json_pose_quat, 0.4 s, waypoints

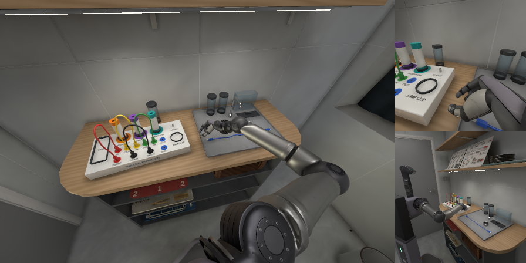R 438 -385 936, 35 63 -69, 86 -51 -3, 9, tips 13 24 104, 13 55 105, 5 36 62, -8 34 55. Base. Head -43 45. Camera 110 -58 1410, 52 -48 -70, -68 -74 0
{"arm": {"position": [0.438, -0.385, 0.936], "rotation": [0.207, -0.802, -0.447, -0.336], "gripper": 0.009, "thumb": [0.013, 0.024, 0.104], "index": [0.013, 0.055, 0.105], "middle": [0.005, 0.036, 0.062], "ring": [-0.008, 0.034, 0.055]}, "base": [0.000, 0.000, 0.000], "head": [-0.742, 0.780]}

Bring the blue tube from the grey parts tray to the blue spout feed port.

{"arm": {"position": [0.397, -0.473, 0.899], "rotation": [0.190, -0.810, -0.426, -0.356]}, "head": [-0.727, 0.770]}
